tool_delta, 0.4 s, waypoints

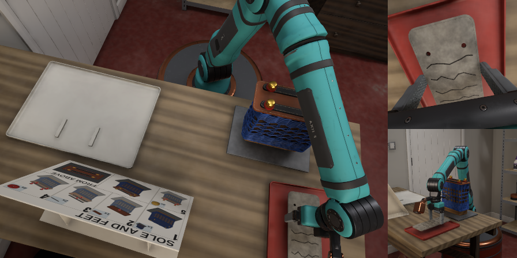R 362 777 56, 0 100 0, 99 0 -16, 95. Base. Camera 826, 4 91 40, 100 -5 0

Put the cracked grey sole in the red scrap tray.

R500500527500500500490 B500500500
